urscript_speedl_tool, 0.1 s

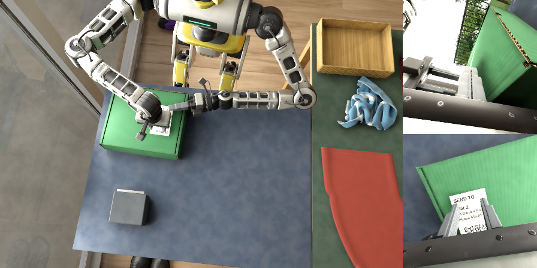R -165 1089 362, 0 100 -2, -99 0 16, 39. L -118 1112 447, -99 2 -16, 1 100 6, 0. Base. Camera 1220, 0 96 29, 100 0 0

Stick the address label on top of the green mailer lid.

speedl(in_tool([-0.004, -0.019, 0.040, 0.01, -0.07, 0.00]), a=5) # right
rq_move(164) # right
speedl(in_tool([0.000, 0.018, -0.003, -0.02, 0.00, -0.03]), a=5) # left
rq_move(255) # left
set_base([0.000, 0.000, 0.00])
